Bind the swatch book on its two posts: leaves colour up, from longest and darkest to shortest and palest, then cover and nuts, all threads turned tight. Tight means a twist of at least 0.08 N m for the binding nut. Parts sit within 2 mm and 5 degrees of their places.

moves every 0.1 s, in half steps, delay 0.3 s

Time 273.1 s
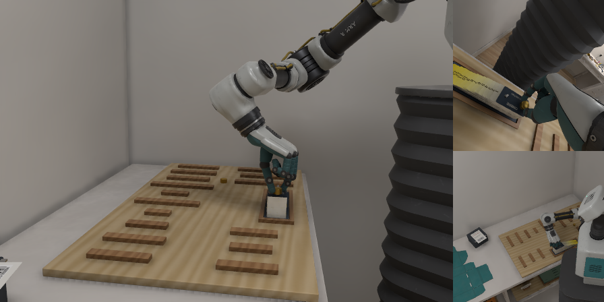C511 R531564469502600500599498486002t508534625i523558626m506545570r490542562l479541556e554500528

Rt509518493
Rt503500499i498501500
Rt502498499i498504500
Rt501496500i498505500
Rt498497500i501503500
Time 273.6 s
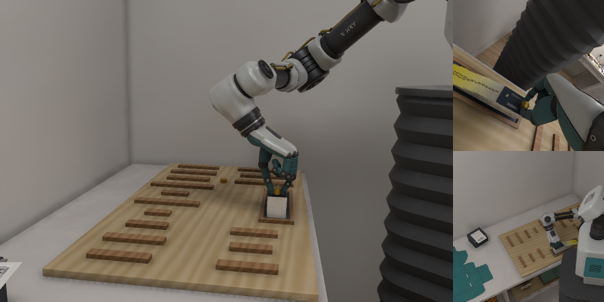C511 R531564469502600500599498486006t515532625i517560626m506545570r490542562l479541556e554500528

Rt492499500i507501500
Rt487504500i512497500
Rt487507500i512494500
Rt494508500i507493500
Rt503511499i499489498
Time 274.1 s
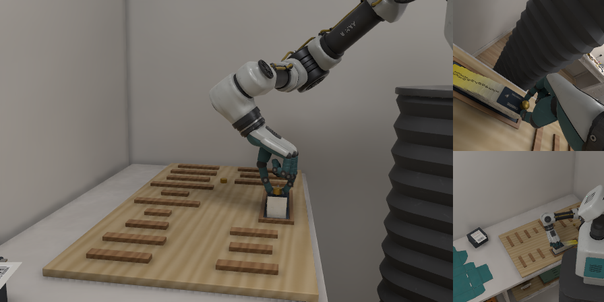C511 R531564469502600500599498486012t513528624i517565626m507545570r490542562l479541556e554500528

Rt511514498i494485496
Rt512515497i492485494
Rt513510498i494489495
Rt514510498i495489495
Rt514511497i496489495
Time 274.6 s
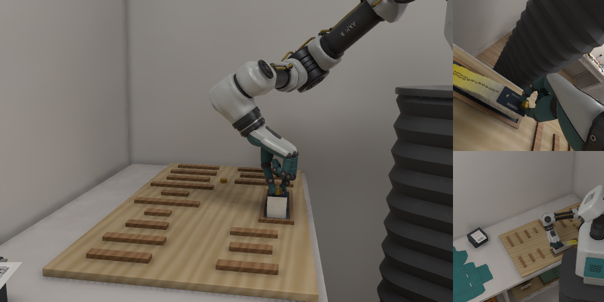C511 R531564469502600500599498486000t504537624i527555626m506545570r490542562l479541556e554500528

Rt513513495i495488494
Rt512515495i495487494
Rt512516494
Ri498484494
Rt509518493
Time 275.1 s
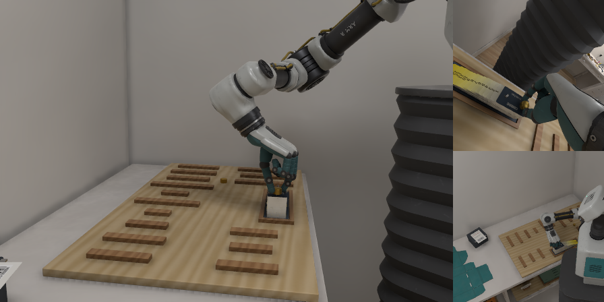C511 R531564469502600500599498486004t509533625i521559626m506545570r490542562l479541556e554500528

hold
Rt501499499i500502500
Rt500496500i500505500
Rt498496500
Rt494498500i505502500
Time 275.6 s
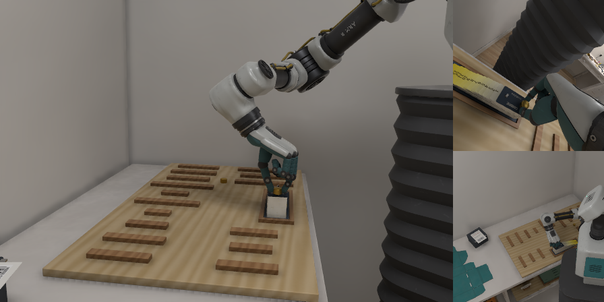C511 R531564469502600500599498486006t517532624i515561626m507545570r490542562l479541556e554500528

Rt488502500i510499500
R501498497t486505500i512495500
Rt490507500i509493500
Rt499509499i502491499
Rt508513498i495487496
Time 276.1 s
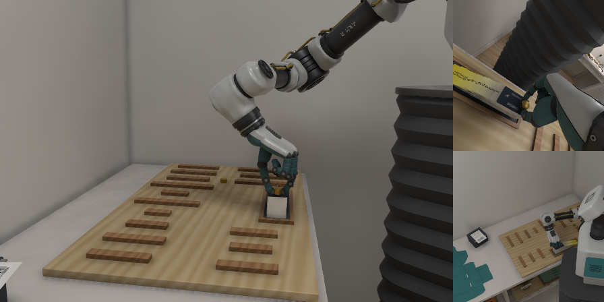C511 R531564469502600500599498486010t508529625i523564626m506545570r490542562l479541556e554500528

Rt513515497i493484494
Rt513510499i494489496
Rt514509498
Rt513510497
Rt513512496i495487495
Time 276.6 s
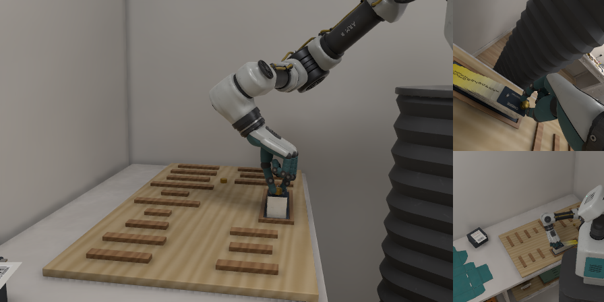C511 R531564469502600500599498486000t504537624i527556625m506545570r490542562l479541556e554500528

Rt512514495i495487494
Rt512515494i495486493
hold
Rt509518494
Rt508518493i501484494
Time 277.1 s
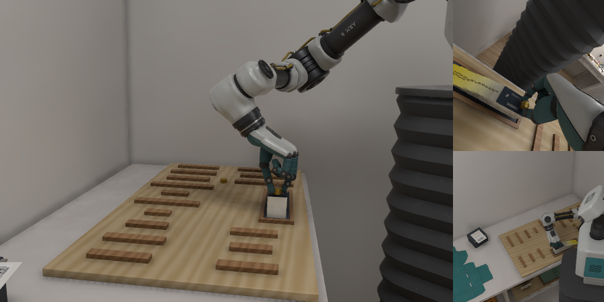C511 R531564469502600500599498486004t510533625i521560626m506545570r490542562l479541556e554500528

Rt502500499i498501500
Rt502497499i498504500
Rt501496500i498505500
Rt497497500i502503500
Rt491500500i508500500
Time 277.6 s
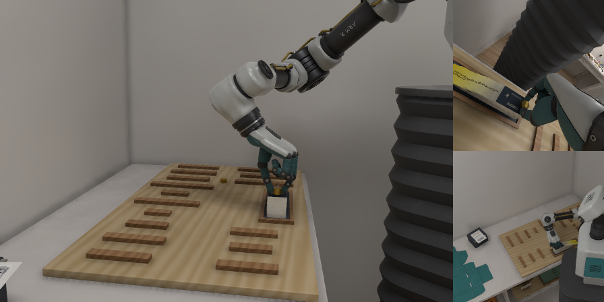C511 R531564469502600500599498486007t515531624i516562626m506545570r490542562l479541556e554501528

Rt486504500i512496500
Rt487507500i511494500
Rt495509500i505492499
Rt505512499i498489498
Rt512515497i493485495
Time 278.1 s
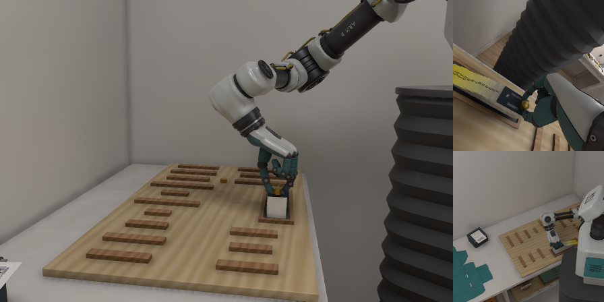C511 R531564469502600500599498486009t505530624i525563626m506545570r490542562l479541556e554500528

Rt515510498i494488496
hold
Ri495489496
Rt513512497i495488495
Rt512513495i495487494
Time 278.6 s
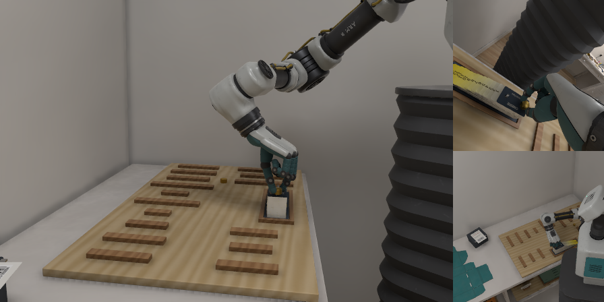C511 R531564469502600500599498486000t505537624i526557625m506545570r490542562l479541556e554500528

Rt512515494i496486493
Ri496485494
Rt511517494
Ri498484494
Rt504500500i497501500
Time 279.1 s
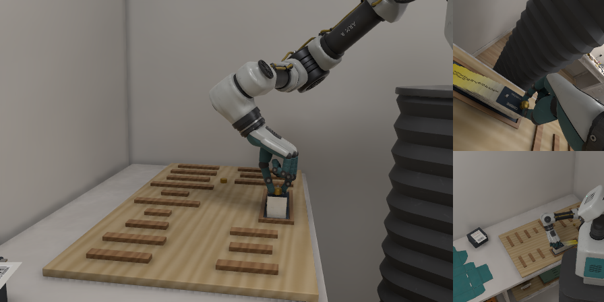C511 R531564469502600499599498486004t510533624i521559626m506545570r490542562l479541556e554500528

Rt503498500i498503500
Rt501496499i499505500
Rt499497499i501503499
Rt493499499i506501499
Rt488503500i511498500
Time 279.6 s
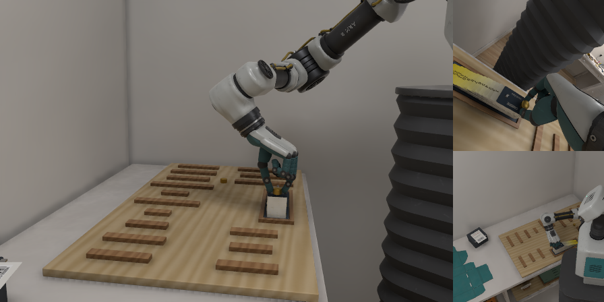C511 R531564469502600500599498486009t516530625i515563626m507545570r490542562l479541556e554500528

Rt486506500i512495500
Rt492507500i508493500
Rt501510500i500490499
Rt509514498i494486496
Rt512515497i492484495
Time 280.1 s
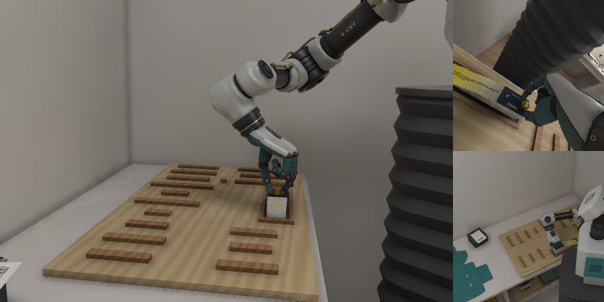C511 R531564469502600500599498486006t503532624i528562625m506545570r490542562l479541556e554500528

Rt514510498i495489496
Ri495489496
Rt514511497i496489495
Rt513513496i495488494
Rt512514495i495487494
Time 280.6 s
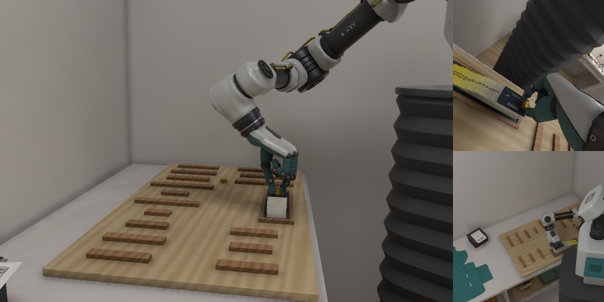C511 R531564469502600500599498486000t504537624i525556626m506545570r490542562l479541556e554500528

Rt512515494
Rt511517494i497484494
Rt510518493
hold
Rt502499499i498502499
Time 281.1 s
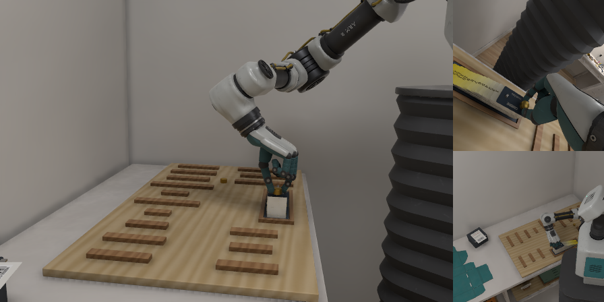C511 R531564469502600499599498486005t512532625i519560626m506545570r490542562l479541556e554500528

Rt501496500i498505500
Rt500496500
R502498499t496498500i504503500
Rt490501500i509499500
Rt486505500i512495500
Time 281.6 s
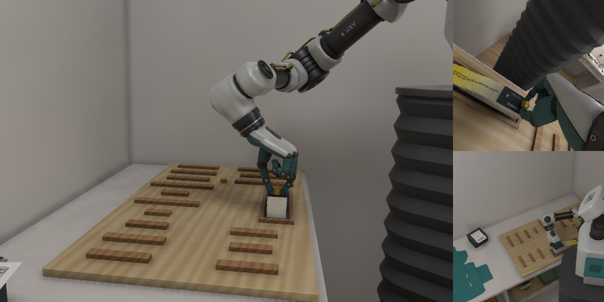C511 R531564469502600500599498486010t516529624i515564626m507545570r490542562l479541556e554500528

Rt488507500i510494500
Rt497509499i504492499
Rt507512498i497488497
Rt512515497i493484495
Rt514510499i494488496
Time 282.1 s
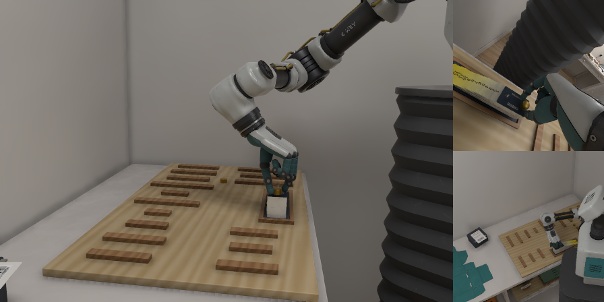C511 R531564469502600500599498486004t501533625i528560626m506545570r490542562l479541556e554500528

hold
Rt514510498i495489495
Rt513512496i494488494
Rt513513495
Rt512515494
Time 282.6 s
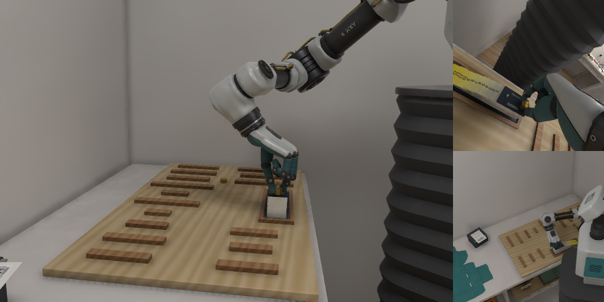C511 R531564469502600500599498486000t506536625i526556626m506545570r490542562l479541556e554500528

Rt511516494i497485494
Rt510517494i497484494
hold
Rt504500500i498501500
Rt502497499i500503500
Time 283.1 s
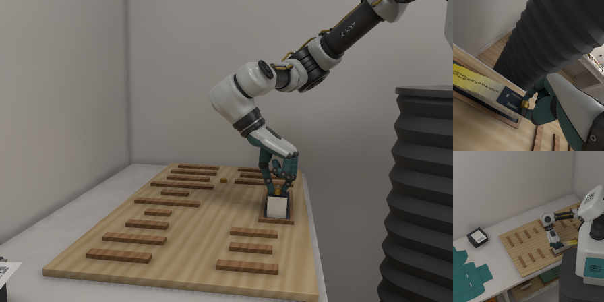C511 R531564469502600500599498486005t512533624i519560626m506545570r490542562l479541556e554500528

Rt501496499i500505500
Rt498497499i502503499
Rt492499500i507501500
Rt487503500i511497500
Rt487507500i512494500
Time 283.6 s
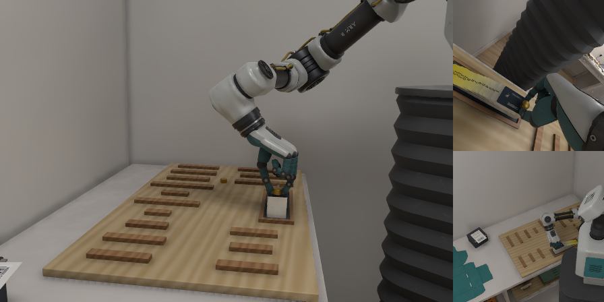C511 R531564469502600500599498486011t516529624i516564626m507545570r490542562l479541556e554500528

Rt493508500i507493499
Rt502511499i499489498
Rt510514498i493485496
Rt512515497i492485495
Rt514510499i495489496
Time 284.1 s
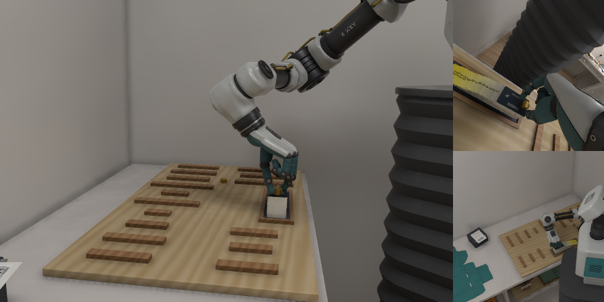C511 R531564469502600500599498486002t502535624i529559625m506545570r490542562l479541556e554500528

Rt514510498i496489496
Rt514511497i496489495
Rt513513495i494488494
Rt513514495
Rt512516494i496485494
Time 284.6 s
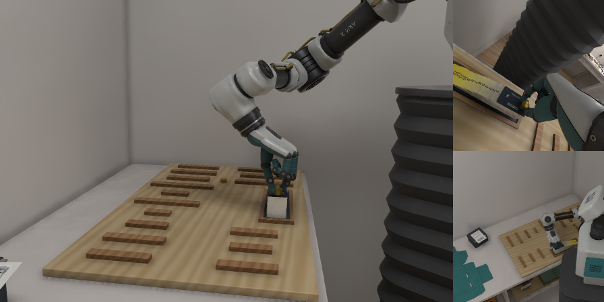C511 R531564469502600499599498486000t506535625i526557626m506545570r490542562l479541556e554500528

Ri497484494
Rt509518493
hold
Rt502499499i500502500
Rt500496500i499505500
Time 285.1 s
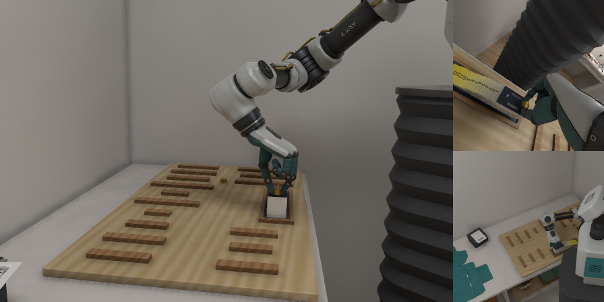C511 R531564469502600500599498486006t514532625i517560626m506545570r490542562l479541556e554500528

Rt499496500i500505500
Rt494498500i505502500
R501498497t489502500i510499500
Rt486506500i512495500
Rt490507499i509493499
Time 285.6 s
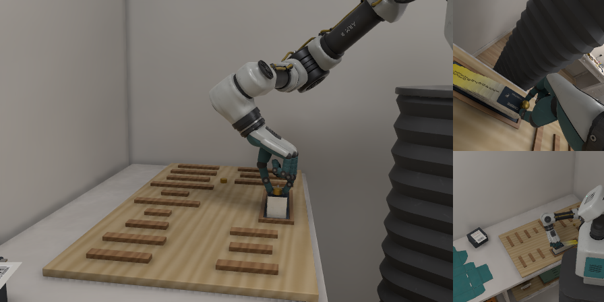C511 R531564469502600500599498486011t516528624i515565626m507545570r490542562l479541556e554500528

Rt499509499i503491498
Rt508513498i496487496
Rt513515497i493484495
Rt514510499i494489497
Ri494489496
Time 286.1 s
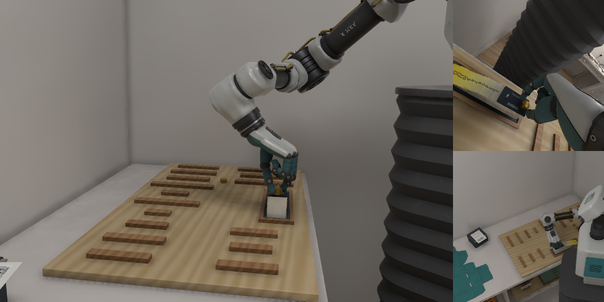C511 R531564469502600500599498486000t503536624i528557625m506545570r490542562l479541556e554501528

Rt513510498
Rt513512496i495488494
Rt512514495i495487494
Rt512515494
Rt511516494i496485494
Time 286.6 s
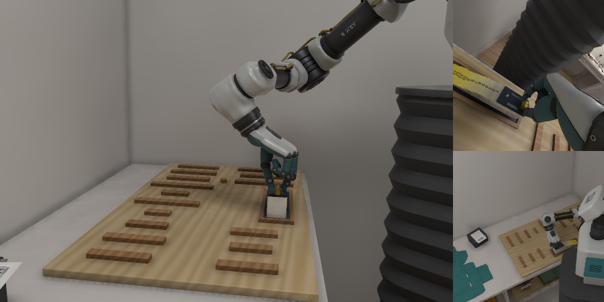C511 R531564469502600500599498486001t507535625i525557626m506545570r490542562l479541556e554500528

Rt510517494
hold
Rt503500500i498501500
Rt502497499i498504500
Rt501496499i499505500
